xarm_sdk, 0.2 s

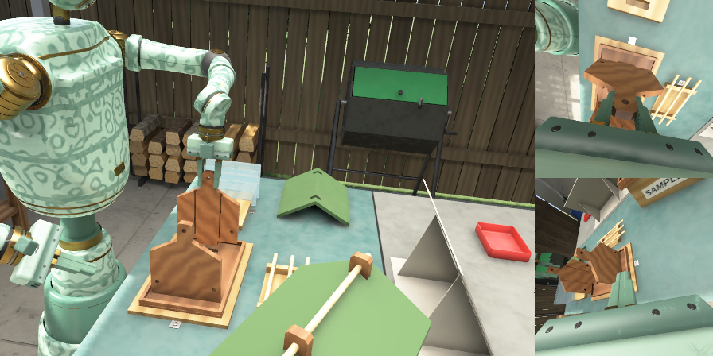R 266 -406 1055, 74 40 -54, 7 -84 -54, 0. L 405 -31 1082, -1 -13 -99, 100 0 -1, 32. Base. Camera 672 -1056 1608, -10 90 -43, 99 14 6
right.set_servo_cartesian([266.1, -406.2, 1054.6, -134.8, -40.5, -28.8])
right.set_gripper_position(0)
left.set_servo_cartesian([405.3, -31.5, 1082.1, -179.4, 7.7, 90.0])
left.set_gripper_position(246)
base.move(0.0, 0.0, 0.0)

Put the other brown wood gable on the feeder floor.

right.set_servo_cartesian([265.9, -405.9, 1054.8, -134.8, -40.6, -28.8])
left.set_servo_cartesian([404.6, -31.7, 1077.5, -179.4, 7.8, 89.8])
left.set_gripper_position(167)
base.move(0.0, -0.2, 0.0)
